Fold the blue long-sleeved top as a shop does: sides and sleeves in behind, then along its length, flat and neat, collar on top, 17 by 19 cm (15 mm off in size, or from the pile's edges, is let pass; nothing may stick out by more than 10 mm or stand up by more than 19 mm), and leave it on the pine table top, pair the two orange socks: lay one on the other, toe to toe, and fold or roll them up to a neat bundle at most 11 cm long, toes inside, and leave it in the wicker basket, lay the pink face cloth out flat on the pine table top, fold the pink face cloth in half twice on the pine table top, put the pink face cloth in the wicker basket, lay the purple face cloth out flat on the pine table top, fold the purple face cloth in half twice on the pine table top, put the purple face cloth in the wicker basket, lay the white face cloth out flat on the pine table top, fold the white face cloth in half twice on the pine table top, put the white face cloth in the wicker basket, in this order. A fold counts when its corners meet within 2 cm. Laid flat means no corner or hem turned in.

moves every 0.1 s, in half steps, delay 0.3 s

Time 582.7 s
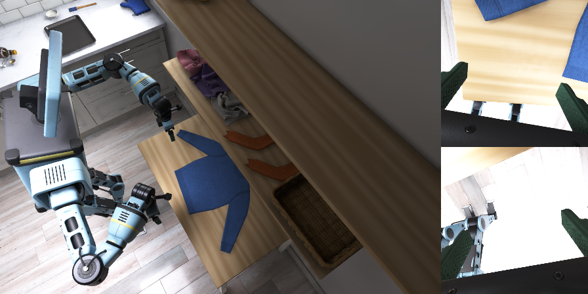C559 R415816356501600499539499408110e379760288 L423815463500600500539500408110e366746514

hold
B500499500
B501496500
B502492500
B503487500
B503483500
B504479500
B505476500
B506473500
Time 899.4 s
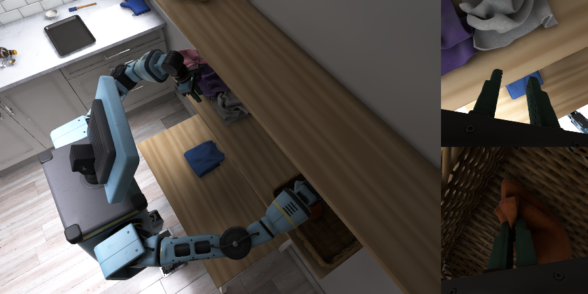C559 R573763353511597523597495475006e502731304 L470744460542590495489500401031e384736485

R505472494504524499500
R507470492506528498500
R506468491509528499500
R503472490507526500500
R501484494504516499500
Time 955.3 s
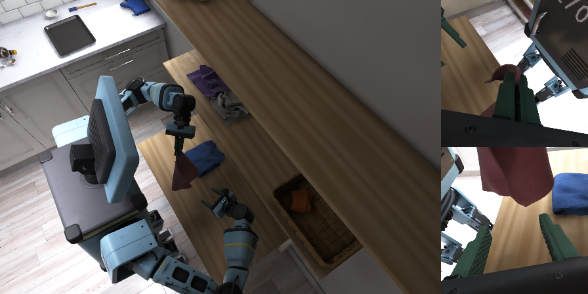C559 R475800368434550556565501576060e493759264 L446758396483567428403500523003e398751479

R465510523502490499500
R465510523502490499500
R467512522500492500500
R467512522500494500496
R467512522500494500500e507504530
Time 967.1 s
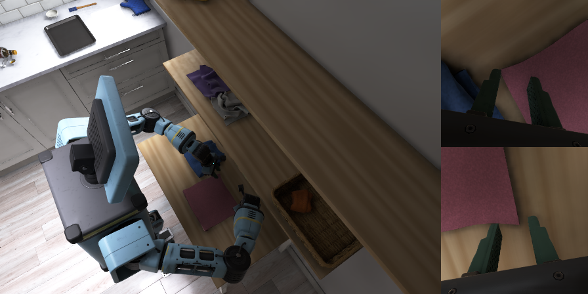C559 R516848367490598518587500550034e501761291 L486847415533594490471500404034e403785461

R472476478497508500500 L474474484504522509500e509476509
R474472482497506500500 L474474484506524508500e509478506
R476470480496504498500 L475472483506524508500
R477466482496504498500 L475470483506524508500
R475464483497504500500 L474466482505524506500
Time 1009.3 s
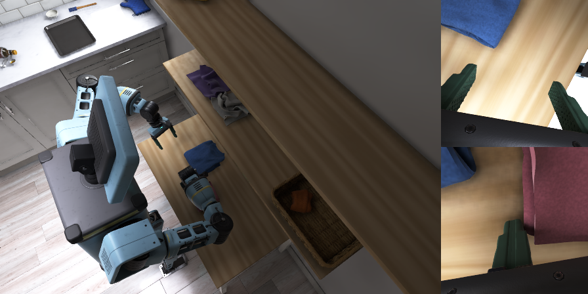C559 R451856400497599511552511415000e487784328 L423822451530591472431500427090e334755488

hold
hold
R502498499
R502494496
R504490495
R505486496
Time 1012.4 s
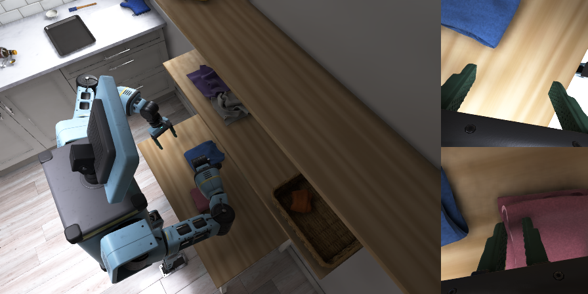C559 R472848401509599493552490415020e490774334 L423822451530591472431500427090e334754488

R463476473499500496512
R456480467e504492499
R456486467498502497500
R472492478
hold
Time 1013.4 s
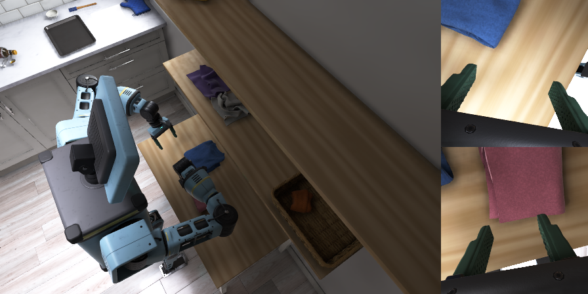C559 R457836390513599492551486415056e493770332 L423822451530591472431500427090e334755488

R489536525481502484500
R491532519481502484500
R495530511482502486500
R501530504483502487500
R501532502490500490500
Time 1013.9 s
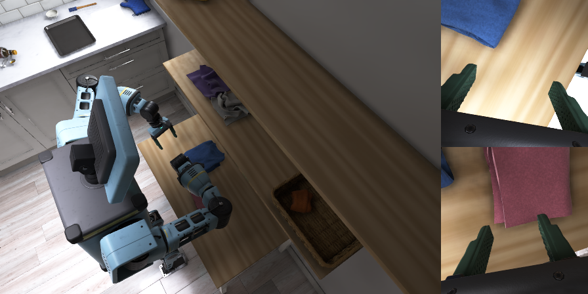C559 R455841394521596482549474417056e486773342 L423822451530591472431500427090e334755488

R502532499
R502526496500500500500
R502520493
R504512492
R505504489
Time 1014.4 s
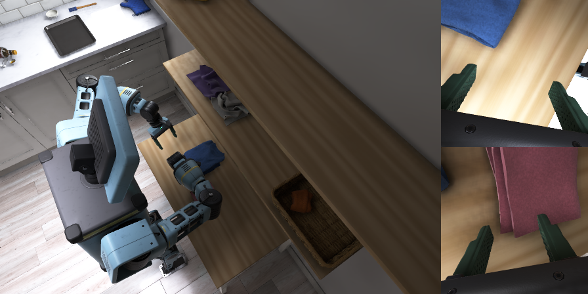C559 R455850395530591470545459420056e478777350 L423822451530591472431500427090e334755488

R505500486
R505498484
R505500486e510492490
R505500489
R500500497
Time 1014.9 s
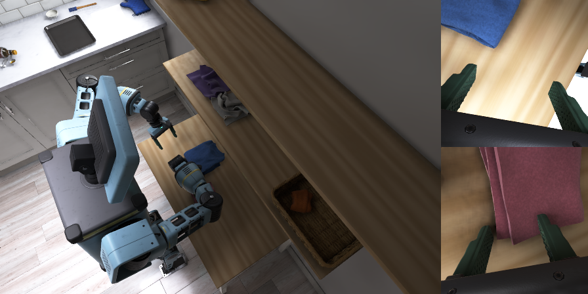C559 R456853392529591470545460420056e479779348 L423822451530591472431500427090e334755488

R499500506
R498500514
R496498515
R497500510
hold
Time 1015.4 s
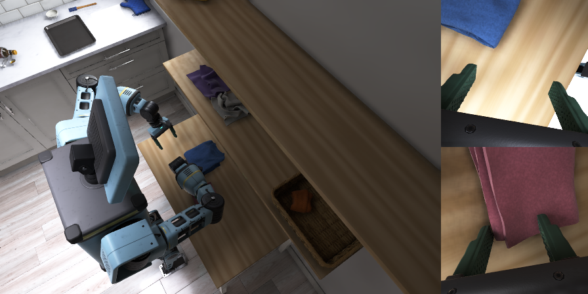C559 R457853391529591470545460420056e481778347 L423822451530591472431500427090e334755488

hold
hold
R511502502506500505500
R521504505514498509503
R522504503517498513500
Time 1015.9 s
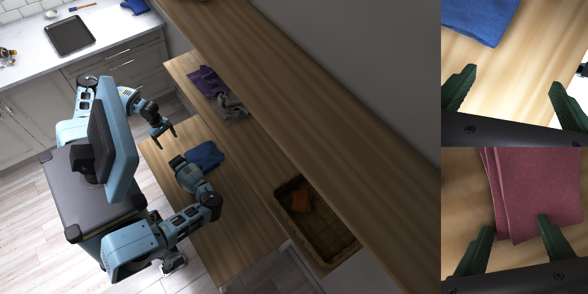C559 R456853393529591470545460420056e479778348 L423822451530591472431500427090e334754488

R517504503517498513500
R511506502514498509500
R506508501511500509500
R501508502510500507500
R501508502509498506500
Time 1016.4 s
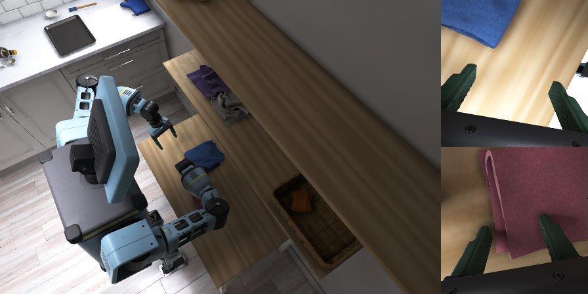C559 R461854394521596483549474417059e485777341 L423822451530591472431500427090e334754488

R500506500507498502500
hold
hold
hold
R502502499498500501495
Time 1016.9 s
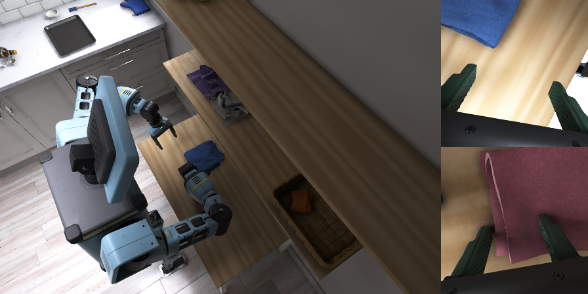C559 R461855394516598491551483416059e487779335 L423822451530591472431500427090e334754488

R502502496497502500490
R504500495496502498500
R502502496496500498496
R504502495496500498500
R504502495498500497495
R504502495498500497500
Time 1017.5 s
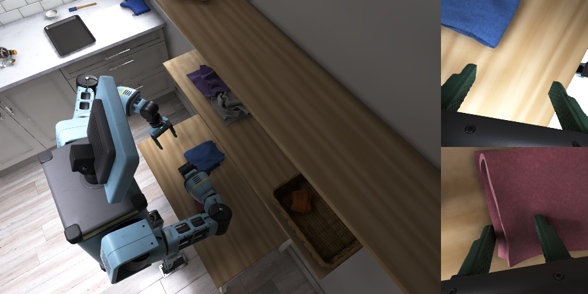C559 R462855393517598488550481416045e487778335 L423822451530591472431500427090e334754488

R502502496497500500495
R504502495496500498500
R504500495496500498495
R504502495496502498500
R505502496497502500497
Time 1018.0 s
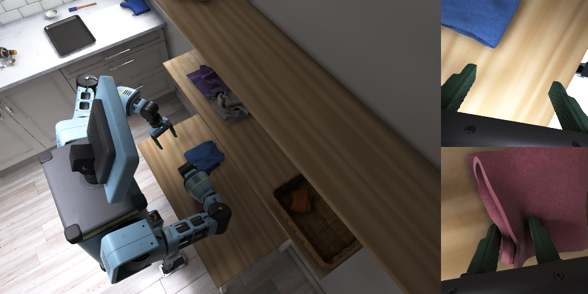C559 R462856392519597485550477416035e487778336 L423822451530591472431500427090e334754488

R503502498499500498490
R502502499
R500502500500500500509
hold
hold
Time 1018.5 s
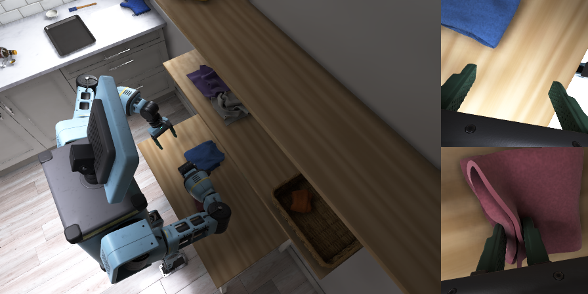C559 R463855391521596482549474417021e487778337 L423822451530591472431500427090e334754488

hold
hold
R496502505504498502508
R493502510505498504516e501496502
R494502512505500504500
R494502512505500504508
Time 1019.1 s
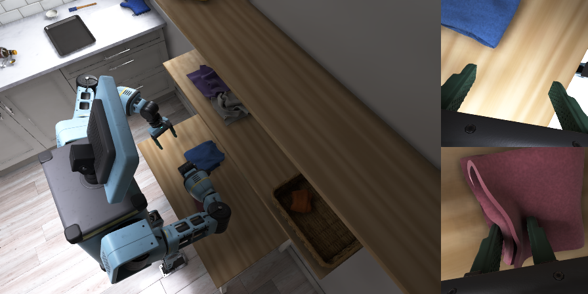C559 R463855391521596482549474417036e487778337 L423822451530591472431500427090e334755488

R494500509507500502500
R495500506507500502509
R495498506505498504500
R498496504506498505504
R499490506508500504500
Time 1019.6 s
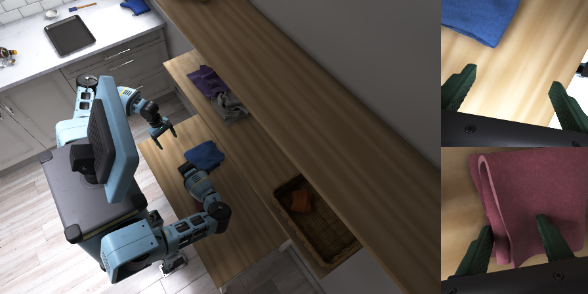C559 R461855393518598487550480416060e487778337 L423822451530591472431500427090e334755488

R501484504510500503504
R500476503510500503500
R500472500510500503500
R502472496508498504500
R507476490508498504500
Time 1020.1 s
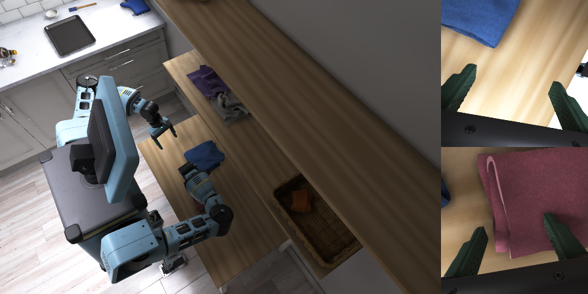C559 R461852395515599494551488415070e489777334 L423822451530591472431500427090e334754488

R510476480508500504500
R513476471505500504504
R517476463505500504500e523478451
R519480461505498504500
R511488475
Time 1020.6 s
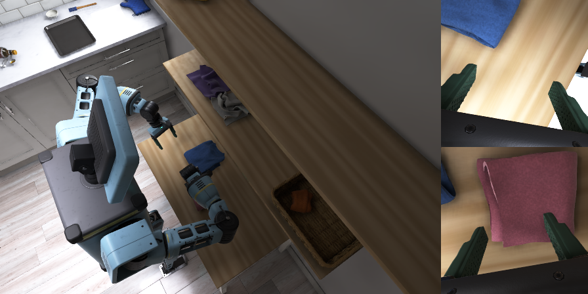C559 R462845391511599502552496415070e493774326 L423822451530591472431500427090e334754488

R504496492501500502500
R500500500
hold
hold
hold
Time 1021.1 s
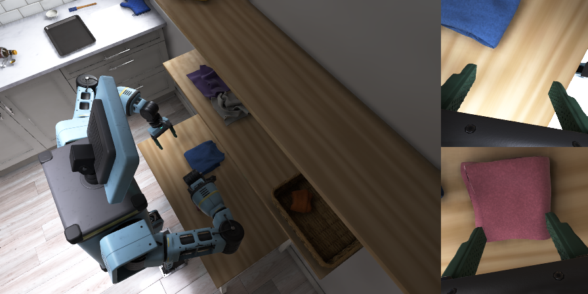C559 R465841385509599506553500415074e497771316 L423822451530591472431500427090e334754488

R512518506502496499500
R523534511502492496500
R521536509502492496500
R514532509502492496500
R508530504
R503526500
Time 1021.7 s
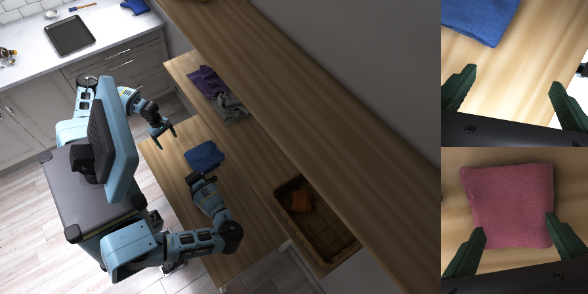C559 R468845386510599507555500417074e497772316 L423822451530591472431500427090e334755488

R503522500
R500520500
R500512500500500500497
R500504500500500500496
R500502500
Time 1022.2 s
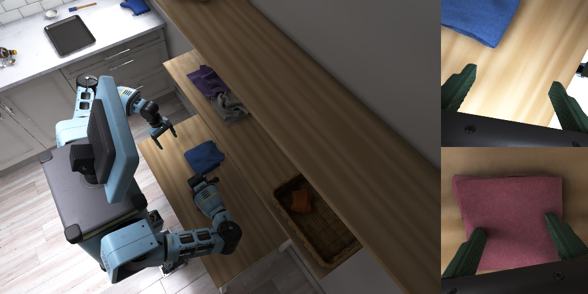C559 R470853387511599508558500419074e495776317 L423822451530591472431500427090e334754488

R500502500500500500503
hold
hold
hold
R500502500500500500494
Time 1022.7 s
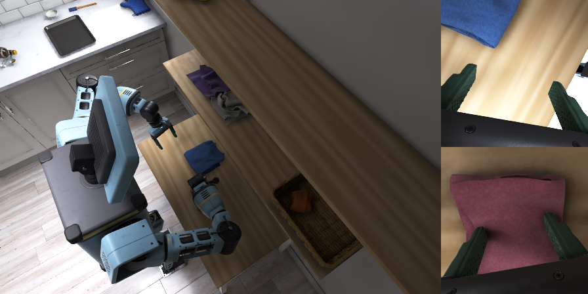C559 R470854387511599508558500419071e495776317 L423822451530591472431500427090e334754488

hold
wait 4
R502502499500500500497
hold
R500502500500500500496
hold
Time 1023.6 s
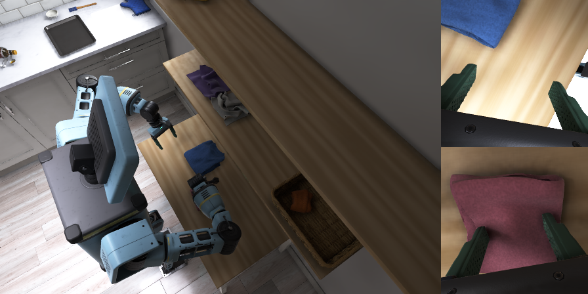C559 R470854388511599508558500419067e495776317 L423822451530591472431500427090e334755488

hold
hold
R502502499500500500494
hold
R502502499500500500497
hold
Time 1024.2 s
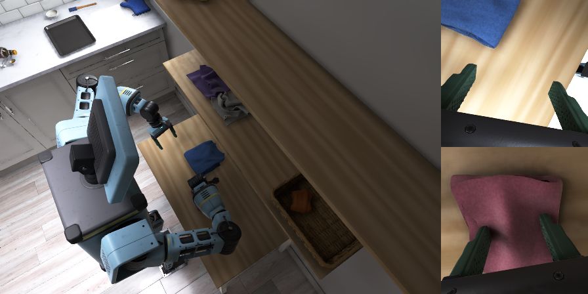C559 R470854388511599508558500419061e495777317 L423822451530591472431500427090e334755488

R500502500500500500496
hold
R500502500500500500497
hold
R502502499500500500496
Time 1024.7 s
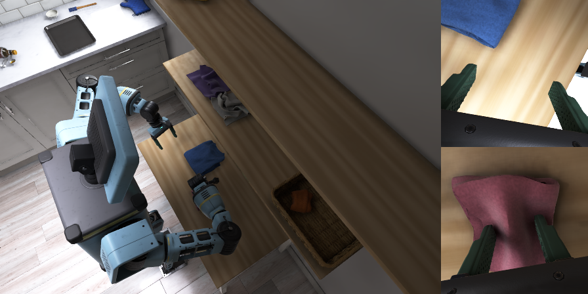C559 R470854387511599508558500419049e495776317 L423822451530591472431500427090e334754488

hold
hold
hold
R502502499500500500493
hold
hold
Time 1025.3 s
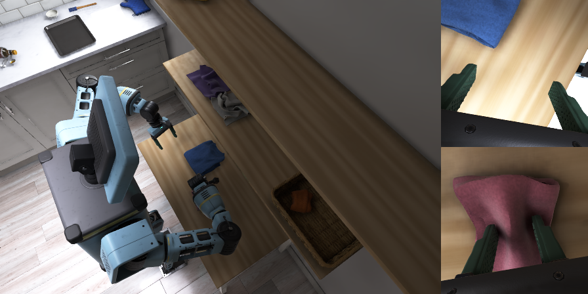C559 R470854388511599508559500419043e495776317 L423822451530591472431500427090e334755488

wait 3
R500502500500500500493
hold
hold
R500502497499500498497
R502502499499500498491
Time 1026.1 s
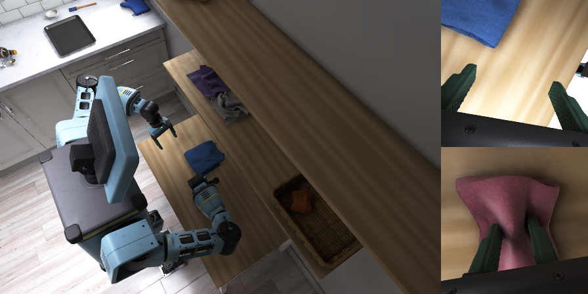C559 R470854388511599509559501419030e495776316 L423822451530591472431500427090e334754488

R500502500
hold
hold
R500502500500500500492
hold
R502502499500500500491
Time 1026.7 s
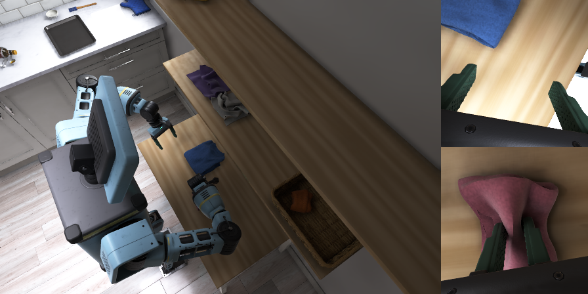C559 R470854387512599508559500419023e495776317 L423822451530591472431500427090e334755488

hold
R502502499498500501492
R502502499498500501492
R500502500500502500493
hold
